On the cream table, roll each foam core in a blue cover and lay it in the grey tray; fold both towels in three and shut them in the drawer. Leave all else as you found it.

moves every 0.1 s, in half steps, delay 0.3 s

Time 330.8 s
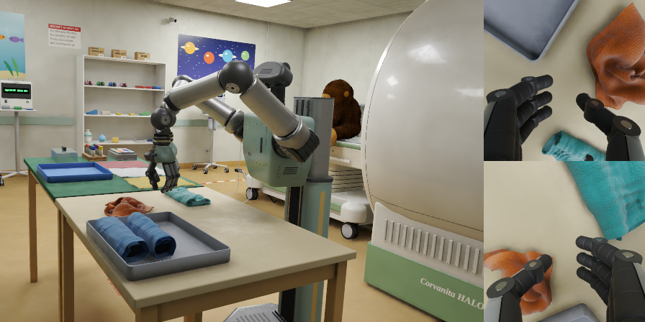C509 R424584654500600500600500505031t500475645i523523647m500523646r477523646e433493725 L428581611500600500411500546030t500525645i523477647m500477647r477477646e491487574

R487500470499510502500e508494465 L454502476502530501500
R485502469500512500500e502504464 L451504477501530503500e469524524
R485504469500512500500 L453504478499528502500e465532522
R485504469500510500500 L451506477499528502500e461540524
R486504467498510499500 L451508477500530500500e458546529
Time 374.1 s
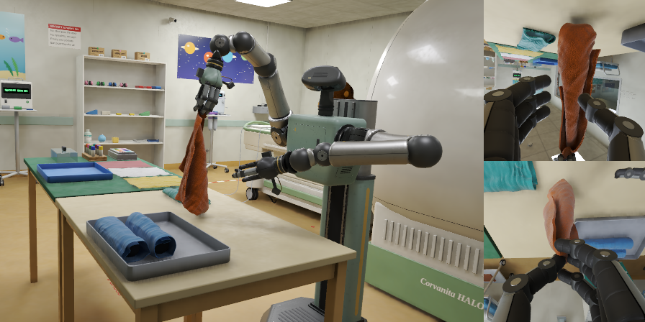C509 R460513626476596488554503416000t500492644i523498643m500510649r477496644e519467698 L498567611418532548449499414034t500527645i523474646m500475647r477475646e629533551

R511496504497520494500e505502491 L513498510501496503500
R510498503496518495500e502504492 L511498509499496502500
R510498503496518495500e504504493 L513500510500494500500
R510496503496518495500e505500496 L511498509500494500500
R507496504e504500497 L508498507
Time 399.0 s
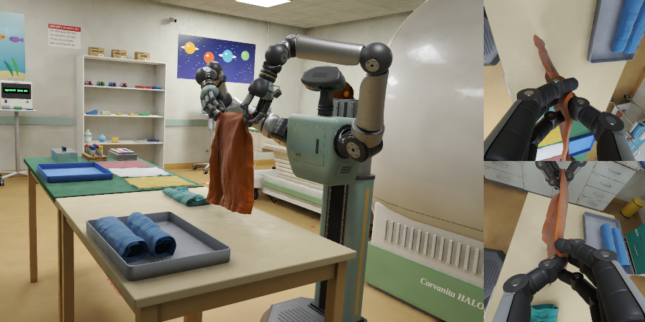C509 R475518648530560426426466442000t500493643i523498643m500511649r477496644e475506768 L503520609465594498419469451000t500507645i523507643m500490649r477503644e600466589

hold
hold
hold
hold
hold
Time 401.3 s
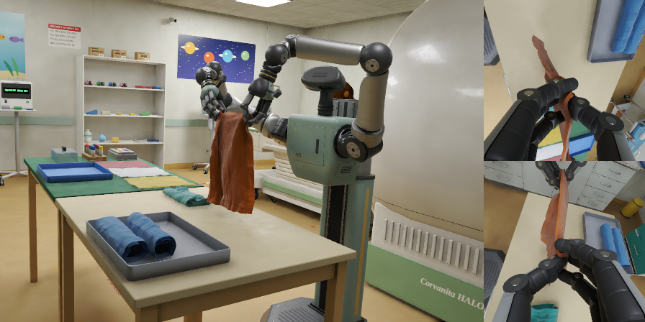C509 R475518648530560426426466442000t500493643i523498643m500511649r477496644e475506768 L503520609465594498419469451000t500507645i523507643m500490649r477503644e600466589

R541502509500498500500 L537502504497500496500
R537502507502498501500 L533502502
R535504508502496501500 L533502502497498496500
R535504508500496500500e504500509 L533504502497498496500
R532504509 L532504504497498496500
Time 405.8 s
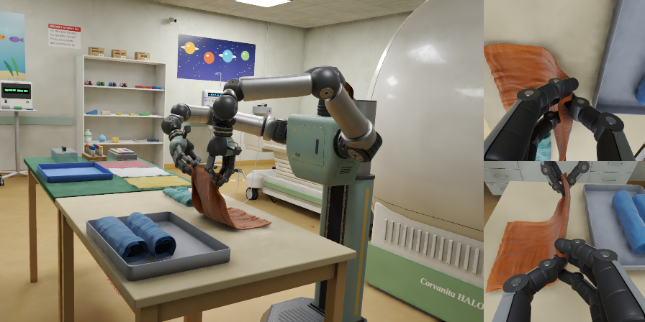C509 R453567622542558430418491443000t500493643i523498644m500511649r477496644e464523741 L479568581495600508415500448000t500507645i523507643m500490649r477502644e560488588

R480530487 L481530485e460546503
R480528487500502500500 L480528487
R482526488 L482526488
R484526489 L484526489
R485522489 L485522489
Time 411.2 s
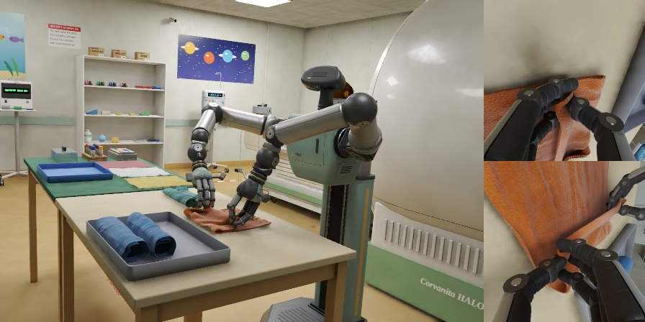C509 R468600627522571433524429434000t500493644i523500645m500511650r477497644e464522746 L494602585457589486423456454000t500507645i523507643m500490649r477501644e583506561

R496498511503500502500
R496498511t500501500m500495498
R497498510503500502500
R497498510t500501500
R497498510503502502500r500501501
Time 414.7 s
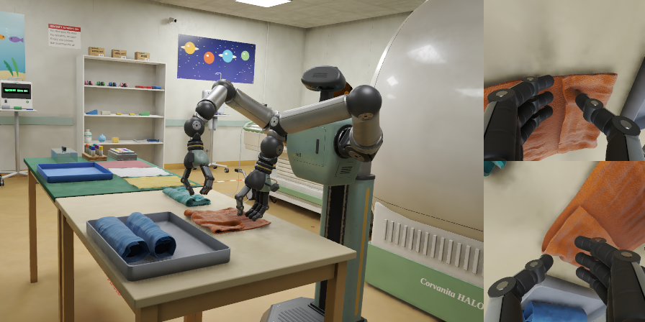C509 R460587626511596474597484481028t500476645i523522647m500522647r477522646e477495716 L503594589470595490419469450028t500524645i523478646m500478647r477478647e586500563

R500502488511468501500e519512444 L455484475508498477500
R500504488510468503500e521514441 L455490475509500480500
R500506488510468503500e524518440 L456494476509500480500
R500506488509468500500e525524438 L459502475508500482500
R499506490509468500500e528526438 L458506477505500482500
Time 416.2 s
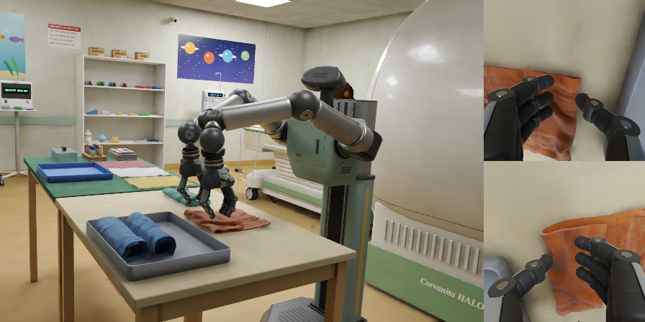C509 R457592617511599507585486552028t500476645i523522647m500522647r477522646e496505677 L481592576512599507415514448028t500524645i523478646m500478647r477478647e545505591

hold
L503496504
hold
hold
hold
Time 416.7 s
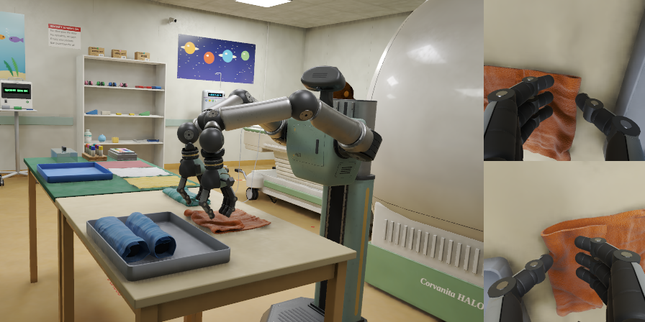C509 R457592617512599507585486552028t500476645i523522647m500522647r477522646e496505677 L480592576512599507415514448028t500524645i523478646m500478647r477478647e545505591

R496508503 L499508506
R491518500e498534483 L494518510
R490524497e497546480 L491524511
R492524498e499544481 L493526508
R496524503e499536486 L496524507
R499522502 L499520506
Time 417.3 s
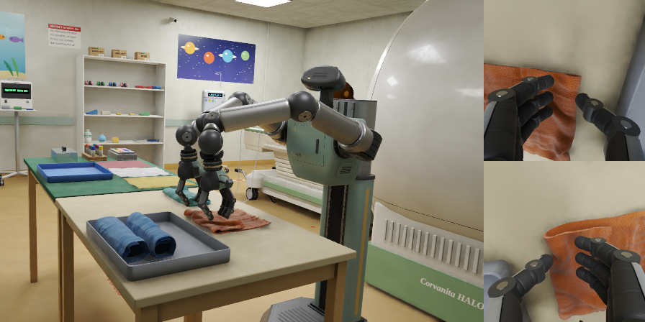C509 R456594616512599507585486552028t500476645i523522647m500522647r477522646e495508676 L479594578512599507416514448028t500524645i523478646m500478647r477478647e544506591

R501524503 L502522505
R501524503 L503522504
R501524503 L503522502
R503524504 L503520502
R503514504 L503510504
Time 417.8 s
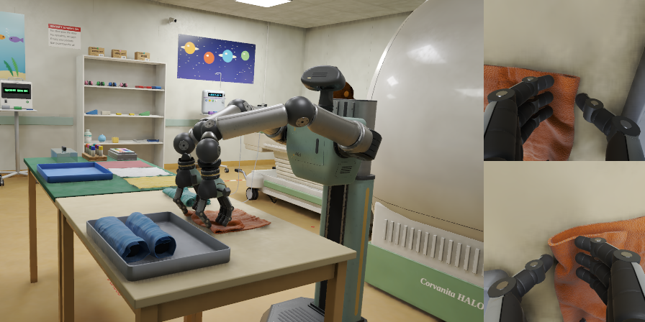C509 R454601616512599508585486552028t500476645i523522647m500522647r477522646e495515673 L478601579512599507416514448028t500524645i523478646m500478647r477478647e543510591

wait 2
Rm500501500
Rt500501501i500498500m500498500r500499501 Lt500499500i500501500m500502500r500502500
R504502505498500503500t500504500i500495500m500495500r500496500 L503502502498500503500t500495500i500504500m500505500r500505500
R506502506496500507500r500495500 L507500504496500507500
R507500508494500506500t500505500i500495500m500494500r500495500 L509500505493500508500i500504500m500505500r500505500
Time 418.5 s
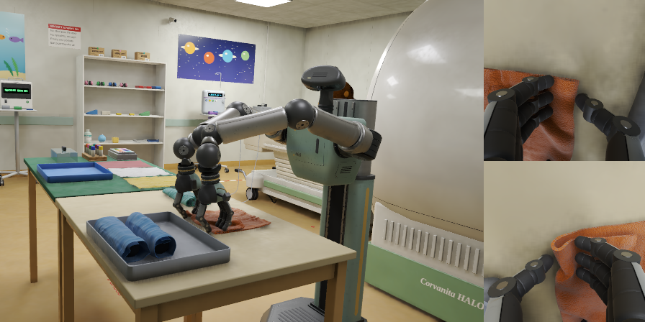C509 R454605616512599507585486552027t500477645i523522647m500522647r477522646e494518673 L478604579512599507416514448028t500523645i523478646m500478647r477478647e542512590

R505500507493500508500t500505500i500495500m500494500r500495500 L507500504493500508500t500495500i500504500m500505500r500505500
R503502506495500509500i500495500m500495500r500495500e481496522 L504500505496500507500t500495500i500504500m500505500r500505500
R504500505495500509500t500505500i500495500m500494500r500495500e480506519 L505500503495500509500i500504500m500505500r500505500
R504500505495500509500t500505500i500495500m500494500r500495500e482500520 L505500503495500509500t500495500i500504500m500506500r500505500
R504500505495500509500i500495500m500494500r500495500 L505500503493500508500t500495500i500504500m500506500r500505500
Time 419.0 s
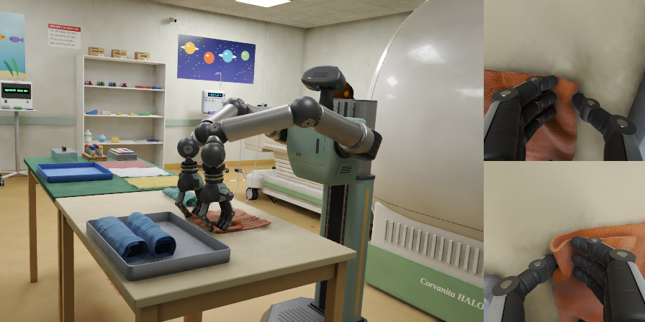C509 R455605616507600504585492552017t500481645i523517647m500516647r477517647e490513679 L479604579507600503415507448018t500519645i523483646m500483647r477483647e547510585

R506500506495500509500t500505500i500495500m500494499r500495500 L505500503493500508500t500495500i500504501m500506500r500505500
R503500506495500509500t500505500i500495500m500493499r500495500 L504500505495500509500t500495500i500504501m500506500r500506500
R503500504t500505500i500495500r500495500 Lt500495500i500505500m500506499r500506500
Rt500501500i500494500m500493500r500494500 Lt500494500i500506500m500507500r500506500
Rt500501499i500494500m500498499r500494500 Lt500495499i500506499m500503499r500506499
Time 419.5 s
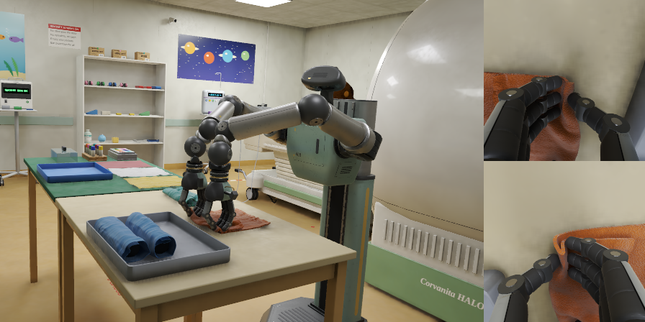C509 R456604617499600500585501552006t500486645i523510647m500510647r477510647e485511685 L480604580499600499415499448006t500513645i523489646m500489647r477490647e552508580

Ri500493499r500493499 L502502501t500498499i500506500r500506500
Rt500507498i500497499m500494498r500497499 Li500506499r500505499
Rt500511496i500496497m500491497r500496497 Lt500493497i500502499m500506498r500502499
Rt500516493i500495496m500489496r500494496 Lt500488495i500503498m500508497r500504497
Rt500516493i500494497m500488496 Lt500483493i500505497m500511496r500506497
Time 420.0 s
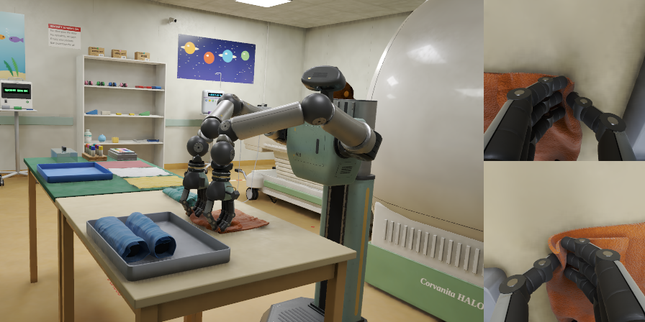C509 R457604617497600499585503552006t500485646i523504648m500509648r477505648e485510686 L480604580497600498415496448003t500511646i523495647m500490648r477496647e554507578

Lr500506497
Lt500484493
R503496504499500502500m500488495 L503496502
R503488504 L503486502499500502500
R504480505496500503500i500497498 L505480503498500503500
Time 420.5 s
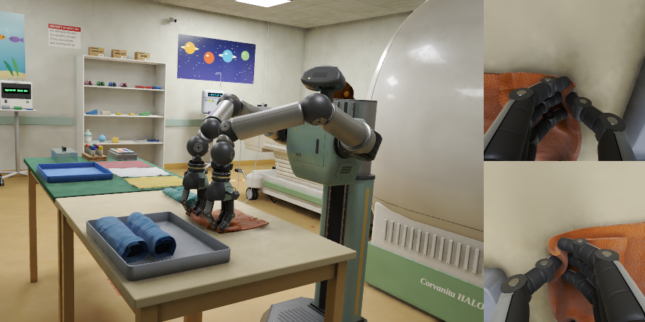C509 R457604617497600499585503552003t500488645i523501645m500509648r477501645e485510686 L480604580497600498415496448002t500510646i523498646m500490648r477499646e554507578

R504476505 L504476505496500503500
R503474506498500503500 L506476506496500503500
R504476505 L504476505
R503482502499500502500 L503482502499500502500
hold
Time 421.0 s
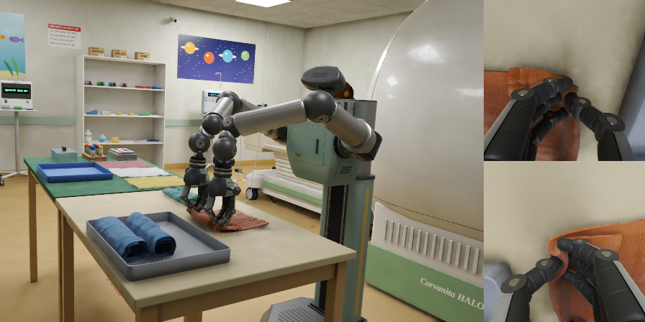C509 R457600618495600497585506552003t500489645i523501645m500510648r477501645e484508689 L481600581495600496415494448002t500509646i523501644m500490648r477500645e556505578

hold
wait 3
R500498504 L499498502
hold
hold
hold
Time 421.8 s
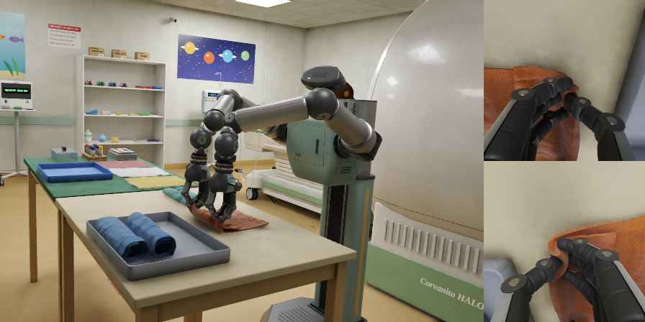C509 R457598618494600496585507552003t500489645i523501645m500510648r477501645e484505690 L481597581494600496415493448002t500509646i523501644m500489648r477500645e558503578

hold
R513486510498500503500 L513486510498500503500
R523472517496500507500 L523474515496500507500
R527468522495500509500 L529468518495500509500
R530472521493500508500 L530474521495500509500
R528482520493500508500 L530480521495500509500
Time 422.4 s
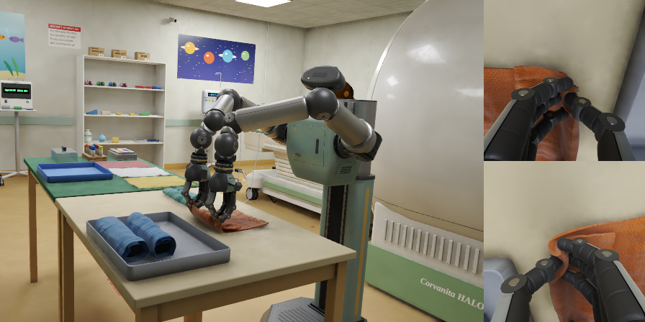C509 R458597618493600496585508552003t500489645i523501645m500510648r477501645e484504691 L482596581494600496415492448002t500509646i523501644m500489648r477500645e559503577

R528486520496500507500 L532486520494500506500
R532486520496500507500 L532486520494500506500
R534486521496500507500 L536488522496500507500
R533490523496502507500 L537490523496500507500
R533494523496500507500 L536492525496500507500e524490493
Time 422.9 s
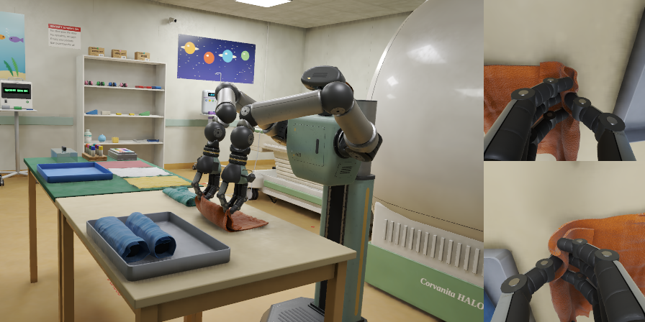C509 R465591623486599491584517552003t500489645i523501645m500510648r477500645e481498701 L490590586486599491416483449002t500509646i523501644m500490648r477501645e569498572

R533496523496500507500 L535496524496500507500
R533500523497500505500 L533500523497500505500
R531504522497500505500 L535504524497500505500
R530508524494500506500e500494509 L535506524495500504500
R530508524494500506500 L533508523495500504500
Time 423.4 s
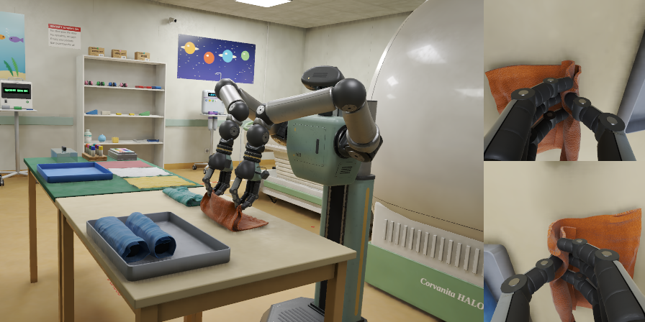C509 R474589629479597487583525551003t500489645i523501645m500510648r477500645e481494707 L499588592479597487417475450002t500509646i523501644m500490648r477501645e577495569

R530510524497500505500 L534510526496500507500
R531512522497500505500 L534512526496500507500
R530514521497500505500 L531512522497500505500
R527516522497500505500 L530514521497500505500
R525518521497500505500 L530518521497500505500e496500503
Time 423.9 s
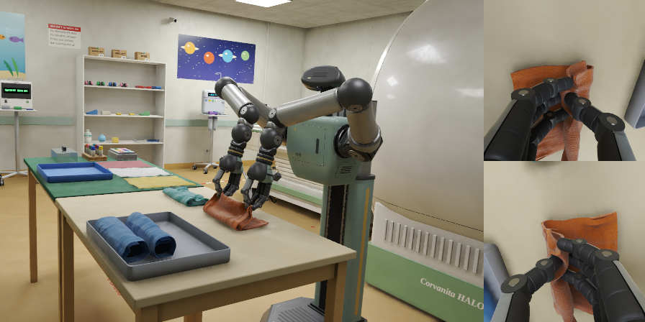C509 R482591635474595484581531549003t500489645i523500645m500510648r477500644e481493709 L508591598474595483419469451002t500509646i523501644m500490648r477501645e581495567

R523520520497500505500 L531520522498500503500
R523520520498500503500 L529520523498500503500
R524524518499500502500 L527524522
R521524516 L524522518
R512514511 L516514511
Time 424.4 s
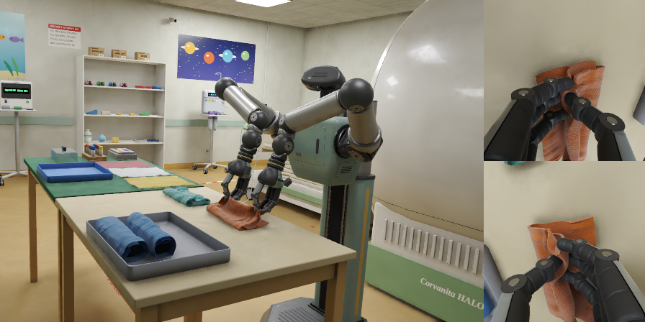C509 R489596639469593481580536548003t500489645i523500645m500510648r477500644e481493708 L516595603469593481421464451002t500509646i523501644m500490648r477501645e581495567

R504502505
hold
hold
Rt500511495i500500499m500490496r500501500 Lt500488494i500498500m500510496r500500499
Rt500502498i500509502m500499498r500509502 Lt500499497i500489502m500501498r500491501
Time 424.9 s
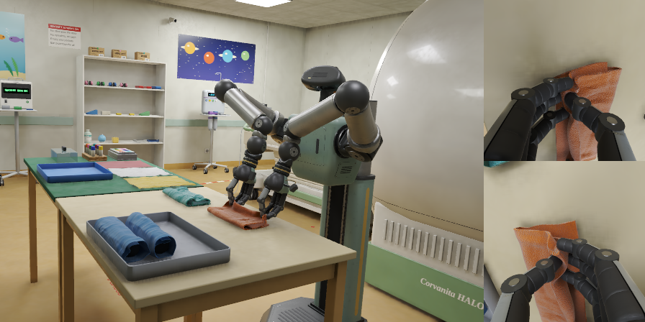C509 R494601642468593481579537548003t500489645i523500644m500510648r477500644e480495706 L521600607468593481421463452002t500509646i523501644m500490648r477501645e578497567

Rt500491499i500519502m500510498r500519502 Lt500511499i500481503m500491499r500482502
Rt500487500i500519502m500513499r500519502 Lt500515500i500484502m500488499r500485501
Rt500485500i500515501m500513499r500515501 Lt500516500i500484501m500488499r500483501
Rt500491500m500507500 Lt500509500
Rt500496500 Lm500497500r500493500
hold
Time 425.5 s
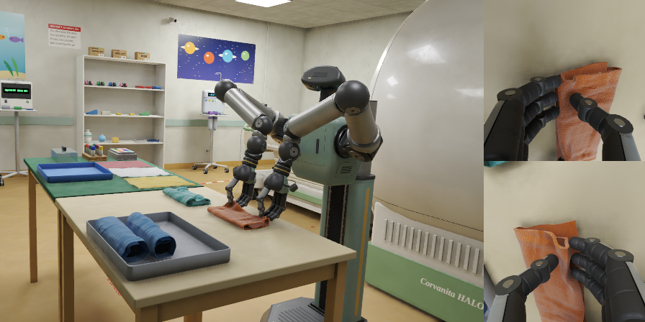C509 R494601642468593481579537548020t500481645i523517646m500519647r477517647e480495706 L521600607468593481421463452019t500518645i523485647m500481647r477486646e578497567

hold
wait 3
R504500505 L504500505
R511500509 L511500509
R518500512501500498500 L516500511499500497500
R520500513502500497500 L520500513500500496500
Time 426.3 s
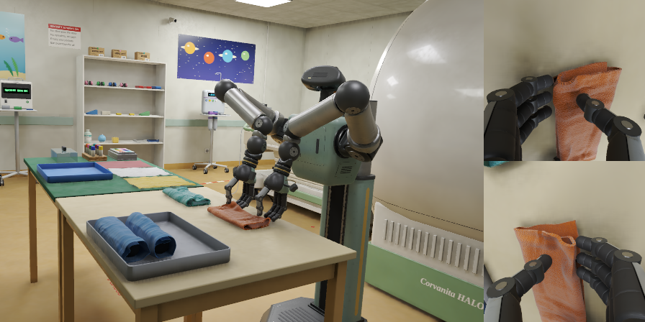C509 R494601642468593481579537548031t500475645i523523647m500523646r477523647e480495706 L521600607468593481421463451030t500525645i523477647m500476647r477477646e578497567

R518500512502500497500e502496501 L518500512502500497500
R518500512502500497500e504496500 L518500512502500497500
R518500512e502498501 L518502517502502497500e494532485
R518500512502500497500 L515500518502502497500e487596458
R515494511502500497500 L514492508502498497500e491614451
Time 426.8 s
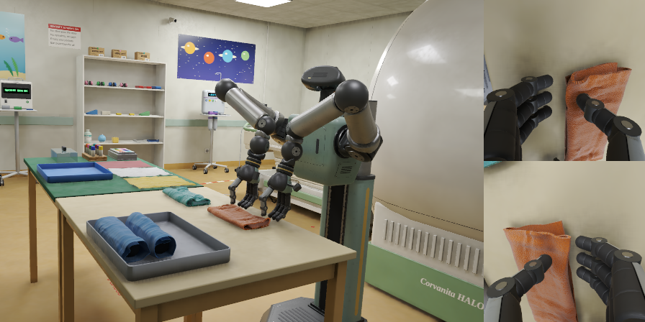C509 R498601645470594482580535549031t500475645i523523647m500523646r477523647e481495706 L525601609470594481420465451030t500525645i523477647m500476647r477477646e578496568

R510478506503500495500 L512478500502498497500e505554475
R509466505503500495500 L510466503502500497500e516492495
R507462508503500495500 L507462508502500497500e519464506
R507460508503500495500 L507460508503500495500e522456510
R506462506503500495500 L506462506504500493500e524452511
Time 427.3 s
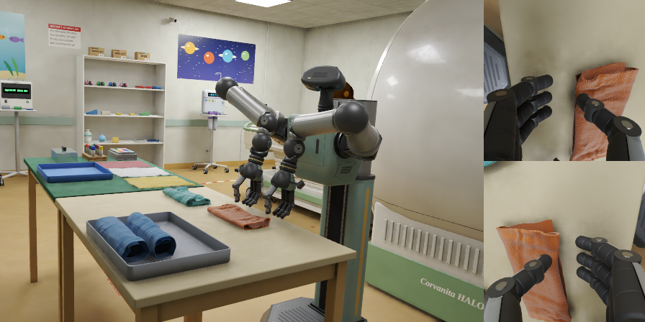C509 R502598647474595484581531550031t500475645i523523647m500523646r477523647e482493707 L529598611474595484419469451030t500525645i523477647m500476647r477477646e577512561

R505470503502500497500 L504470505e519460511
R503484502 L503484504
hold
hold
hold
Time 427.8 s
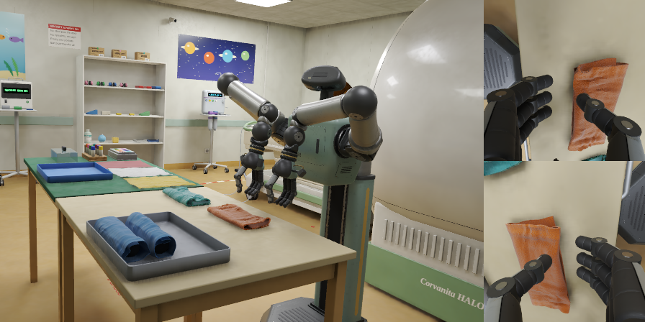C509 R503589648478596486582526550031t500475645i523523647m500523646r477523647e483488712 L531589613477596486418473450030t500525645i523477647m500476647r477477646e583501563

B498500500
B491498500
B481496500
L506496506500500500500 B470494501
B460493501
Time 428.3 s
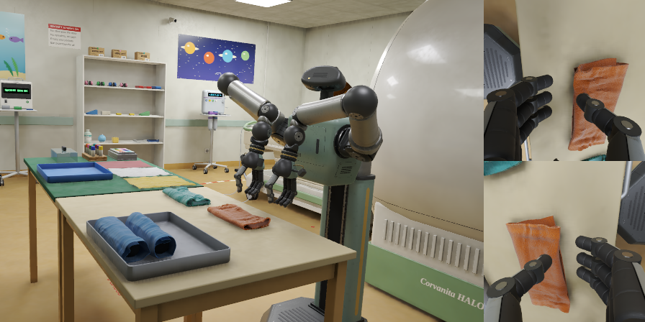C509 R504589649478597486582526550031t500475645i523523647m500523646r477523647e483488713 L531589613478596486418474450030t500525645i523477647m500476647r477477646e583500563

L504496505 B452491501
B445490500
B440489501
B437489501
B434488501
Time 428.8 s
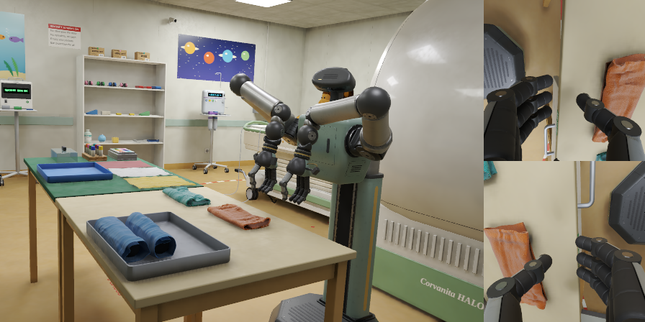C509 R519589662477596486582526550031t500475645i523523647m500523646r477523647e496488724 L547589626478597486418474450030t500525645i523477647m500476647r477477646e597500575

B434488501
B436488501
B439489501
B446490501
B454491501
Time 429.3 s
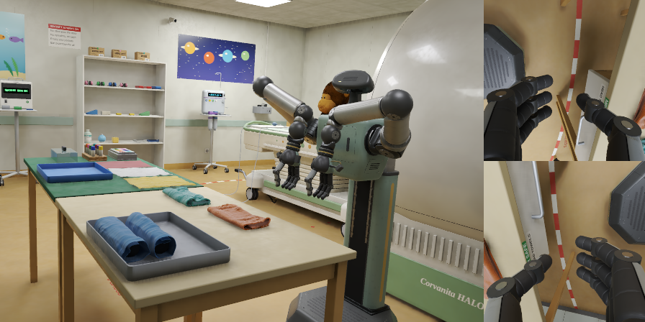C509 R546589686478596486582526551031t500475645i523523647m500523646r477523647e522488747 L573589650478597486418474449030t500525645i523477647m500476647r477477646e624501599

B461492500
B469494500
B480497500
B491499500
hold
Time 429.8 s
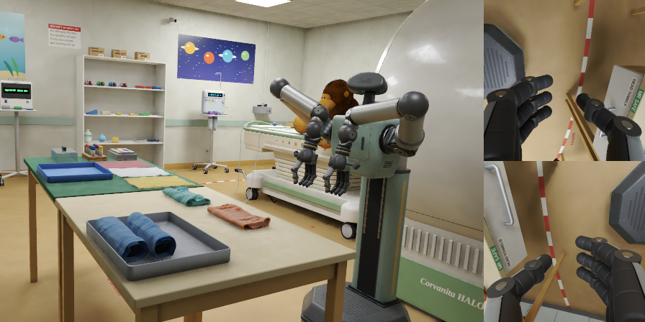C509 R566589704478596486582526551031t500475645i523523647m500523646r477523647e543488767 L593589668478597486418474449030t500525645i523477647m500476647r477477646e645501618

hold
hold
hold
hold
hold
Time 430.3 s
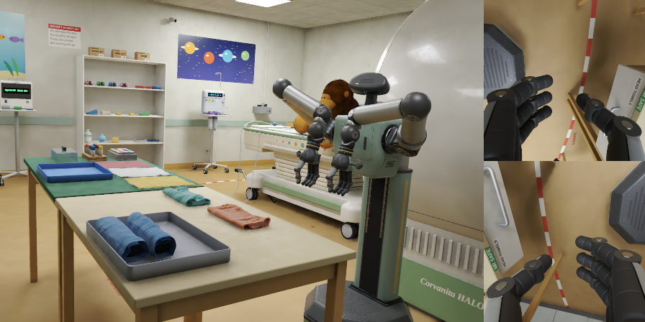C509 R568590706478597486582526551031t500475645i523523647m500523646r477523647e547488770 L596589670478597486418474449030t500525645i523477647m500476647r477477646e649501622

hold
R478508499494500510500i500501500r500501500
R455518498487500520500
R449524501485500523500
R447526500484502525500
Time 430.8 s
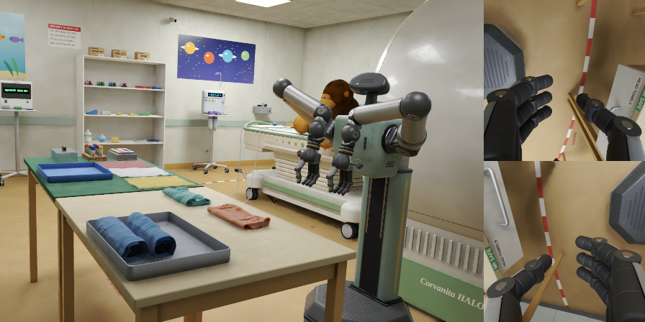C509 R568589706477596485582528551031t500475645i523523647m500523646r477523647e548488770 L596589671478597486418474449030t500525645i523477647m500476647r477477646e649501622

R448528499484502525500
R448530499484500525500
R446534498484500525500
R449536497485500523500
R449540497485500523500e492536468
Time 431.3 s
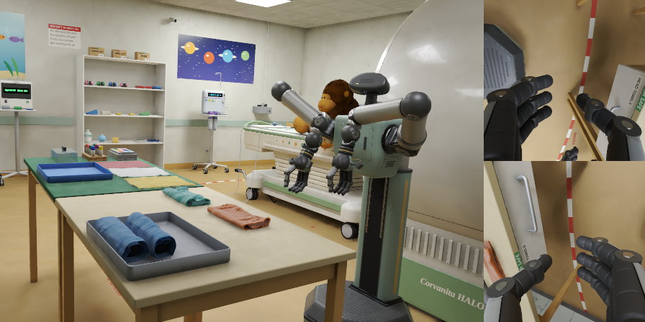C509 R553596705456586473573552545031t500475645i523524647m500523646r477524647e546492768 L596589671478597486418474449030t500525645i523477647m500476647r477477646e649501622

R447544500486500524500
R447548500486500524500
R448552499486500522500
R448550494486500522500
R449548490486500522500
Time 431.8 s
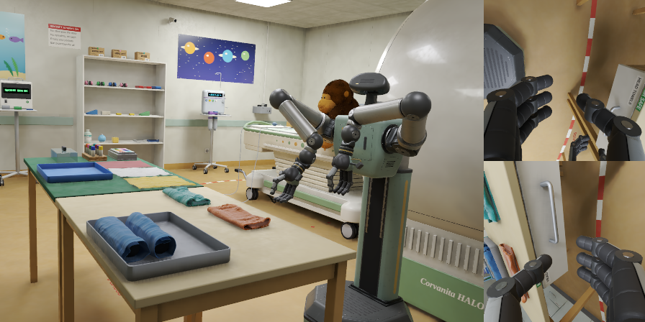C509 R538607704438569463559572536031t500475645i523524647m500523646r477524647e543501760 L596589671478597486418474449030t500525645i523477647m500476647r477477646e649501622

R451546484489500516500e478570502
R450546483490500513500e468570525
R445544483491500511500e469556531
R450538483493500512500e487534520
R472520489e495514504
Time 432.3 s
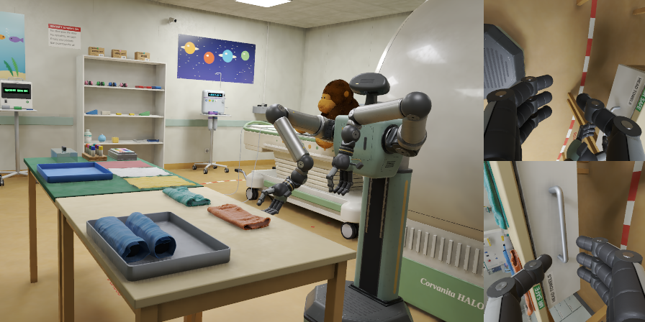C509 R523621701427552456545585527031t500475645i523524647m500523646r477524647e540519755 L596589671478597486418474449030t500525645i523477647m500476647r477477646e649501622

R493504496
hold
R503498502498500499500
hold
R502498501
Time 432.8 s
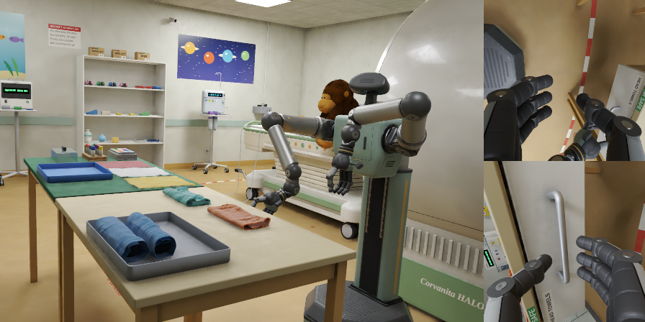C509 R514628698424545454539589524031t500475645i523524647m500523646r477524647e535528759 L596589671478597486418474449030t500525645i523477647m500476647r477477646e649500622

R500500500
R492506493e504498497
R480512487e500502500
R474514485e499504497
R476514486e500504500
